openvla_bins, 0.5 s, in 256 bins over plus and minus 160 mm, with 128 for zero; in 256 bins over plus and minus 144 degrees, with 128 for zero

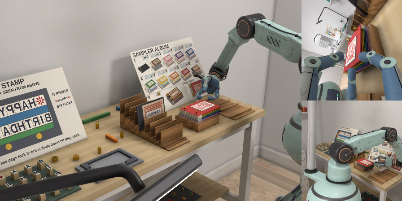R 242 -26 2010, -35 47 -81, 10 88 46, 34, tips 0 -26 146, 21 12 147, -21 12 146. Base. Camera 821, 1 -93 -38

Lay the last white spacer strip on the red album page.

139 108 144 143 123 125 233 128 99 128 153 142 128 102 142 129 128 128 128
